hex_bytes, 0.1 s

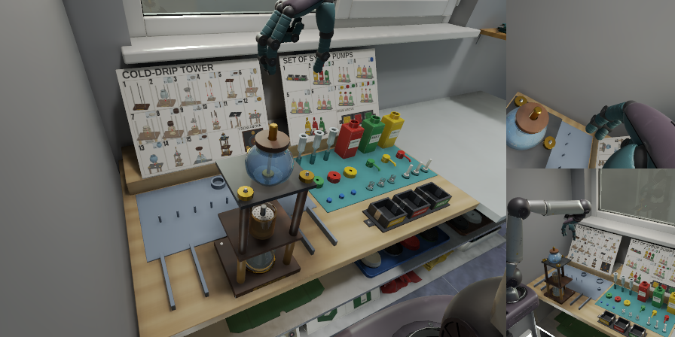R 78 144 461, -3 100 -1, -96 -3 -26, 71, tips 15 3 125, 23 90 126, 6 90 126, -10 40 66, -21 40 59. Base. Camera 1383, 4 63 78, 100 -6 0

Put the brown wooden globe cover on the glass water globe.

done
